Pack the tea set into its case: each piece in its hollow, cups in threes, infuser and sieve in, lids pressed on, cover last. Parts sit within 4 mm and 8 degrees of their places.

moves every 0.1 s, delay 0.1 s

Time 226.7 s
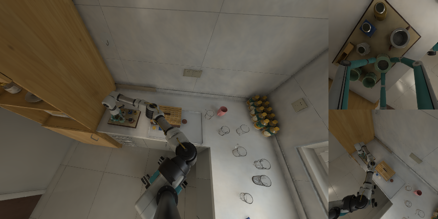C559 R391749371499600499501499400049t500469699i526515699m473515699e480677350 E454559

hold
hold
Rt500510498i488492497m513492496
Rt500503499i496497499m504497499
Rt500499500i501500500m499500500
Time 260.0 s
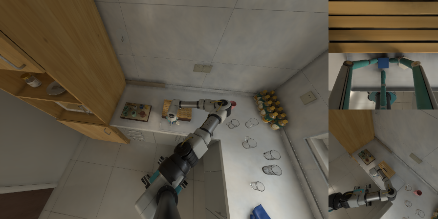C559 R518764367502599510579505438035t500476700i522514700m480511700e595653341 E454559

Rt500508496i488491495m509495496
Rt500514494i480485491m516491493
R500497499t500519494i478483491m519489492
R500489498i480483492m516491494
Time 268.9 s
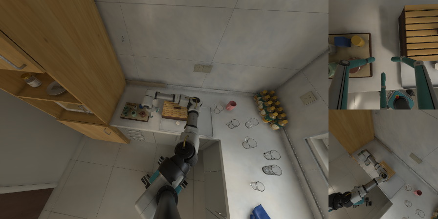C559 R473743384506597523575511435057t500465699i530517700m470517700e558672362 E454559

hold
hold
hold
hold
B501505500
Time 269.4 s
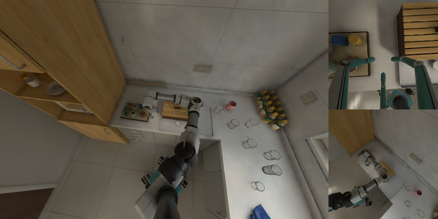C559 R474743383506597522575510435057t500465699i530517700m470517700e558672361 E454559

B503516500
B505526500
B505528500
B503519500
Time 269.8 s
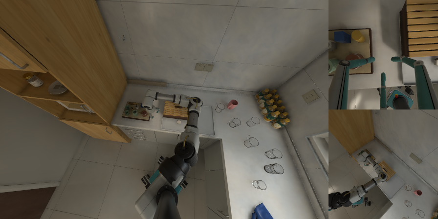C560 R472743381506597522575510435057t500465699i530517700m470517700e556672360 E454559

hold
hold
hold
hold
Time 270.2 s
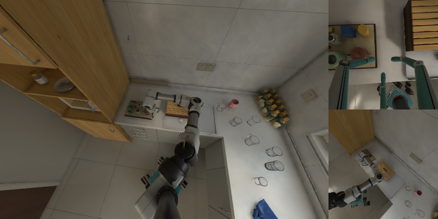C559 R475743385506597522575510435057t500465699i530517700m470517700e560672362 E454559

hold
hold
hold
hold
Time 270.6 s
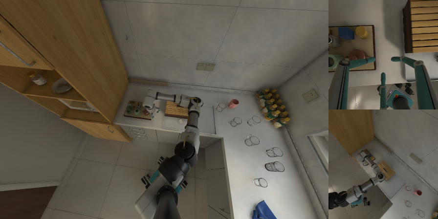C560 R474743383506597522575510435057t500465699i530517700m470517700e558672361 E454559

hold
hold
hold
R513498496i500501500m499500500
R526498494499500500500
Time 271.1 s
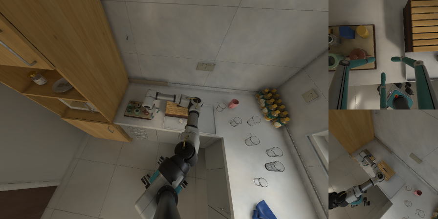C559 R474743383506597522575510435057t500465699i530517700m470517700e559672361 E454559

R544497491
R557497489498499501500
R564496487497499501500
R568497486496499501500
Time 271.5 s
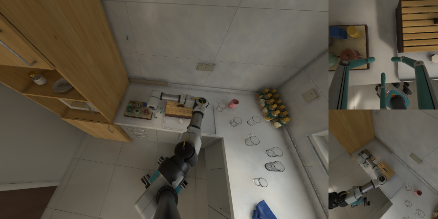C559 R488743381506598521575510435058t500465699i530518700m469517700e575666355 E454559

R569496485496499501500
R569497486496499501500
R570497486496499501500
R570497486496499501500
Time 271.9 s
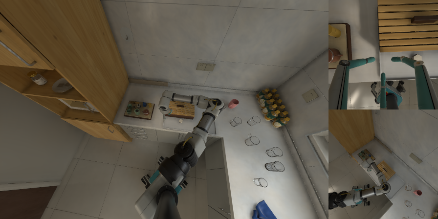C559 R509742377504598517576508436058t500465699i530518700m469517700e593654343 E454559

R569500486496499501500e545455447
R568505486e539459447
R563515487497500501500
R555525489497500501500
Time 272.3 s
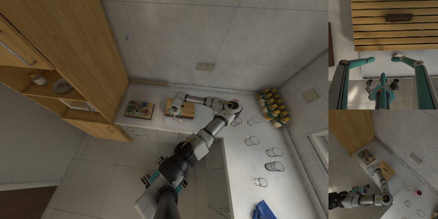C559 R530743373503599514577506436058t500465699i530518700m469517700e606640327 E454559

R540531491
R525531495498499500500
R512522497
hold
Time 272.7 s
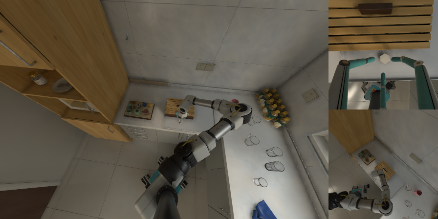C559 R543753370502599511577505436058t500465699i530518700m469517700e608637323 E454559

hold
hold
hold
hold
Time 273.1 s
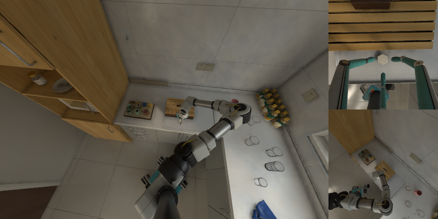C559 R543755370502599510577505437058t500465699i530518700m469517700e608637323 E454559

hold
R499510499500499500500i499499499m502499499
R499520499500498500500t500505499i492495498m509495498
R499526499t500502500i498498500m502499500
R499523500t500504500i496497500m504498500
R499515498500499500500t500500501i503502501m497502501
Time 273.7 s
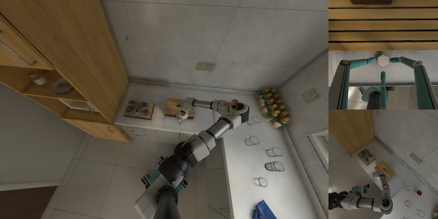C559 R543761370502599510578505438049t500468699i526515699m474515699e606639326 E454559

R500507499
hold
hold
hold
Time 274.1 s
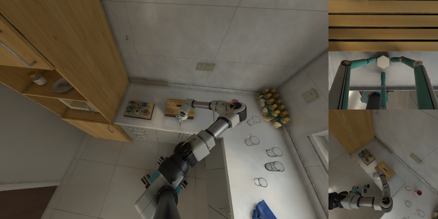C559 R543764370502599510579505439052t500468700i528516699m472516700e605640327 E454559

Rt500503500i498498500m503499500
Rt500509500i493496500m508496500
Rt500512500i490494500m511494500
Rt500502499i497498499m503498499
Rt500507497i489491496m508495497
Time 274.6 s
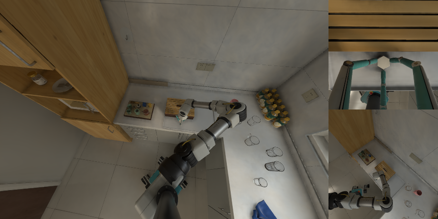C559 R543764370502599510579505439038t500475700i524515700m481511700e605640327 E454559

Rt500514495i480486492m515491493
R499498498t500519494i478484491m519489492
R499489498i479484492m516491494
R499478499500501500500i481483493m514491495
